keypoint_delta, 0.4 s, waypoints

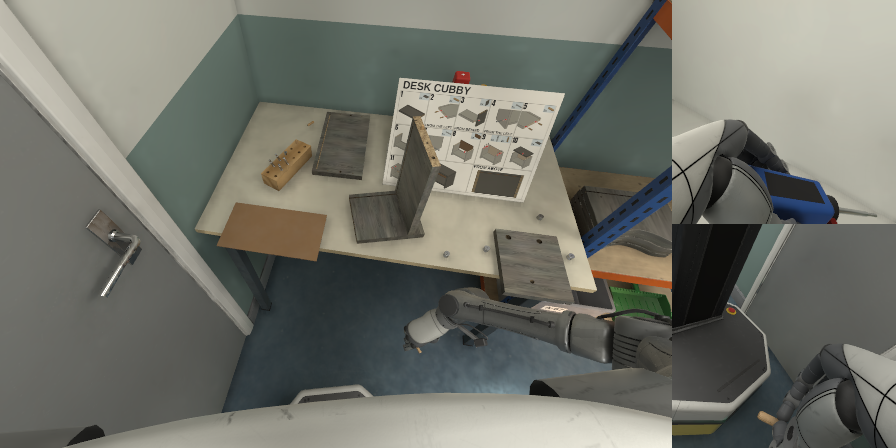R 232 948 214, 0 100 0, -95 0 -32, 0, tips 18 42 123, 20 59 124, 7 48 70, -11 45 62. L -28 -186 599, -57 59 57, -8 65 -75, 35, tips 14 -24 133, 23 -75 136, 5 -75 136, -13 -67 131. Base. Head -5 56. Camera 1537, 0 83 56, 100 0 0

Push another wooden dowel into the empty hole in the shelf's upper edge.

R500474500t501506498i501495498m500500500r500500500 L499474500502489511500509488t514441465i499536484m500523490r502505498 B500500500
